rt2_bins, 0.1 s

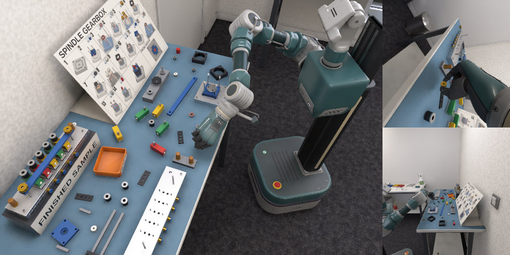R 601 203 39, 48 -28 -83, 50 86 0, 4, tips 15 32 124, 16 59 126, 7 44 65, -10 43 58, -22 41 53. Base. Camera 734 801 915, -11 -60 -79, -98 17 0

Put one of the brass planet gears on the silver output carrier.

0 126 128 129 138 142 119 255 128 128 128 128 129 128 128 128 129 129 128 129 128 128 129 128 128 128
